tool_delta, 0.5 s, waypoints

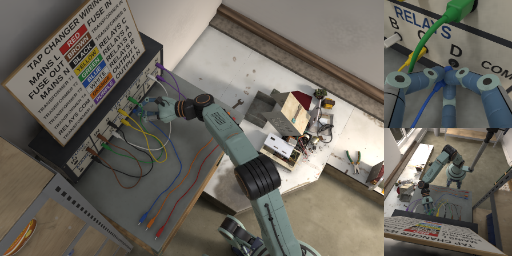R -108 1190 562, -92 38 10, 24 37 90, 3, tips 0 -13 145, 3 1 142, -10 8 145. Base. Camera 1246, 7 92 39, 100 -7 0

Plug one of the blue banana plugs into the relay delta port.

R502501503500500500497t500514493i490495493m518487488 B500500500
